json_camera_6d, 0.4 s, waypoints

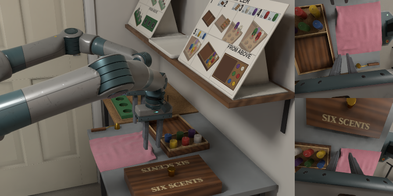R 17 177 1336, -4 91 42, -94 10 -32, 38. L -39 95 1524, -5 96 29, -94 5 -34, 20. Base. Camera 751, -1 -92 -39
{"right": {"position": [0.017, 0.177, 1.336], "rotation": [0.331, 0.410, -0.850, -0.943, 0.103, -0.317], "gripper": 0.038}, "left": {"position": [-0.039, 0.095, 1.524], "rotation": [0.334, 0.290, -0.897, -0.941, 0.049, -0.335], "gripper": 0.020}, "base": [0.000, 0.000, 0.000]}

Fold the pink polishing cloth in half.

{"right": {"position": [-0.070, 0.141, 1.298], "rotation": [0.330, 0.517, -0.790, -0.943, 0.138, -0.303], "gripper": 0.038}, "left": {"position": [-0.135, 0.066, 1.469], "rotation": [0.306, 0.026, -0.952, -0.943, 0.141, -0.300], "gripper": 0.020}, "base": [0.000, 0.000, 0.000]}
